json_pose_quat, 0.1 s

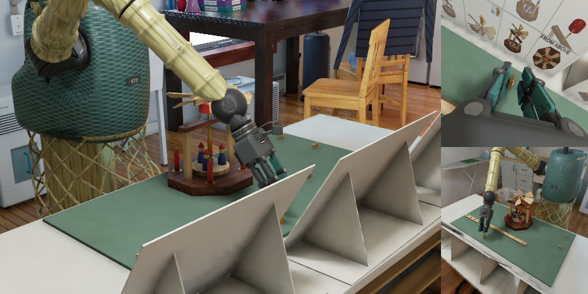R 961 -242 97, 56 12 -82, 20 -98 0, 24. Base. Camera 1742 -1377 702, -61 72 -34, 77 64 -2
{"arm": {"position": [0.961, -0.242, 0.097], "rotation": [0.032, -0.950, -0.094, -0.297], "gripper": 0.024}, "base": [0.000, 0.000, 0.000]}

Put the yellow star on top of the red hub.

{"arm": {"position": [0.970, -0.240, 0.096], "rotation": [0.033, -0.949, -0.094, -0.300]}}
